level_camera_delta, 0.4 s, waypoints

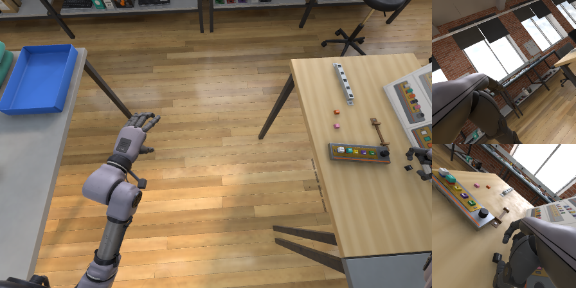R 713 659 172, -1 100 1, -14 -1 99, 22, tips 15 21 108, 23 71 110, 5 44 74, -11 40 66, -27 38 59. L -212 575 260, 22 77 59, -20 63 -75, 96, tips 15 12 123, 26 -105 124, 5 -106 125, -16 -106 122, -40 -102 103. Base. Camera 683, 0 93 36, 100 0 0

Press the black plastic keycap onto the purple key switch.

R503504499500499499501t500500500i500500500m500500500r500500500l500500499 L500500500t500500500i500500500m500500500 B500500500
